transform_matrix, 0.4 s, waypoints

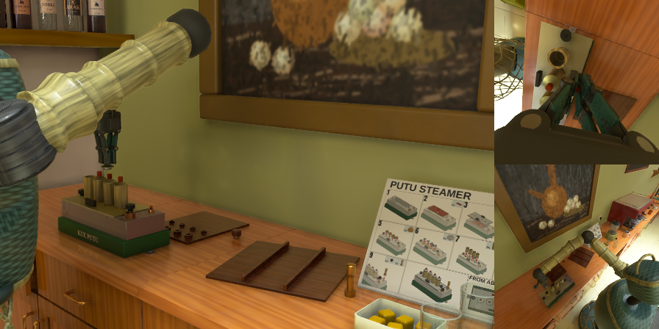R 593 312 232, 0 0 -100, 100 2 0, 8. Base. Camera -324 -1175 536, 71 68 -19, 69 -72 1
matrix: -0.022 1.000 -0.004 0.593 1.000 0.022 0.001 0.312 0.001 -0.004 -1.000 0.232; gripper: 0.008
base: 0.000 0.000 0.000

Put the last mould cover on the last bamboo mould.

matrix: -0.021 1.000 -0.010 0.542 1.000 0.021 0.001 0.360 0.001 -0.010 -1.000 0.251; gripper: 0.006
